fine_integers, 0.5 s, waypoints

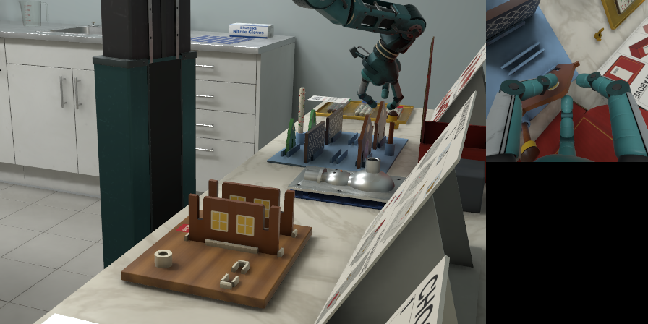R 271 474 923, -11 56 -82, 77 57 28, 32, tips 0 -24 153, 20 12 153, -21 12 152. Base. Camera 857 -1068 1234, -53 80 -29, 83 56 2
27136,47417,92311,-11262,-24560,-6901,3158,0,-2450,15270,2042,1179,15274,-2095,1210,15232,0,0,0

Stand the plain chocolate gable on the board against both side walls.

27208,47477,92010,-11274,-24576,-6908,2110,0,-1850,15270,1542,879,15274,-1695,1010,15232,1,0,-4
